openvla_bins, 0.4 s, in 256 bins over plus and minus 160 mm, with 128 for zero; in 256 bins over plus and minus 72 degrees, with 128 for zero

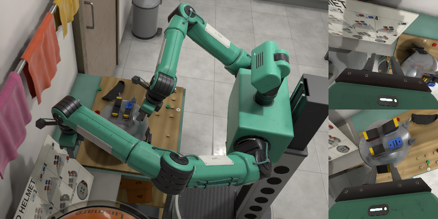R -92 18 1392, -41 51 75, 30 -71 64, 39. L -314 137 1217, -9 65 76, 11 -75 65, 45. Base. Camera 1350, 10 -65 -75

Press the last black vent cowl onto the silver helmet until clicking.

100 87 139 129 116 117 66 128 128 128 128 128 128 105 128 128 128
